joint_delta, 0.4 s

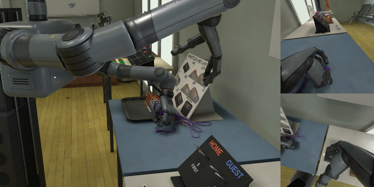R joints 80 49 -44 57 -88 107 -152, 589 -137 386, -62 24 -75, 78 15 -61, 96, tips 17 -13 122, 29 106 123, 6 107 125, -18 107 121. L joints 8 51 -17 105 88 -75 -22, 445 227 30, -42 -21 -88, -59 80 9, 10, tips 17 -28 108, 26 -65 109, 6 -44 75, -13 -40 67. Torso joints 657. Base. Camera 597 -975 558, -18 94 -30, 98 18 -1

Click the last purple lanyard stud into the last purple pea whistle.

R500500500501500500501500t500500500i500500500m500500500r500500500 L515469469455475523484501t500500500i500501500m500500500r500500499 B500500500
